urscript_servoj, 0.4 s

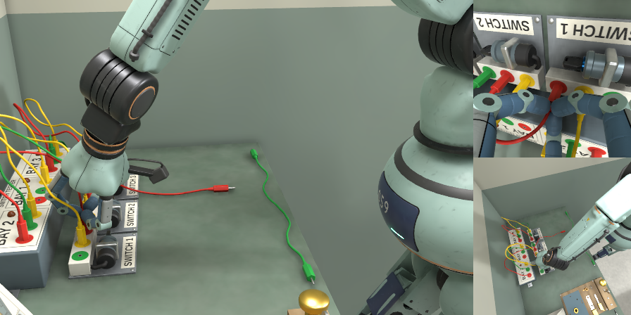R joints -10 40 97 -50 29 -8, 579 16 55, 31 -30 -90, 50 86 -11, 4, tips 0 -11 131, 7 4 130, -8 7 132. Torso joints 272. Base. Camera 455 749 483, -14 -90 -42, -99 15 0
servoj([-0.1707, 0.6930, 1.6898, -0.8749, 0.5020, -0.1468])
rq_move(248)
set_thumb([0.000, -0.011, 0.131])
set_index([0.007, 0.004, 0.130])
set_middle([-0.008, 0.007, 0.132])
set_torso([0.272])
set_base([0.000, 0.000, 0.0000])

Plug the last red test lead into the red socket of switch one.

servoj([-0.2032, 0.5914, 1.7456, -0.8191, 0.5492, -0.1841])
rq_move(223)
set_thumb([0.000, -0.017, 0.132])
set_index([0.014, 0.008, 0.133])
set_middle([-0.016, 0.009, 0.133])
set_base([0.000, 0.000, -0.0003])
